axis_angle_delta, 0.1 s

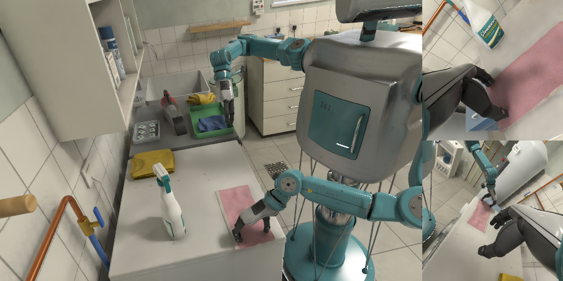R 352 -295 1098, 1 0 -100, 50 86 0, 60, tips 16 10 125, 21 84 125, 4 84 125. L 508 44 872, 2 -1 -100, -95 30 -2, 72, tips 15 -3 124, 21 -90 126, 5 -90 125. Base. Camera 821 461 1555, -38 -76 -53, -86 50 -10

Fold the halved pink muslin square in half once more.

right position: 0.0 0.0 0.0; gripper: 6.0; thumb: 0.0 0.0 0.0; index: 0.0 0.0 0.0; middle: 0.0 0.0 0.0
left position: -0.4 -1.0 0.6; gripper: 7.2; thumb: 0.0 0.0 0.0; index: 0.0 0.0 0.0; middle: 0.0 -0.1 0.1
base: 0.0 0.0 0.0
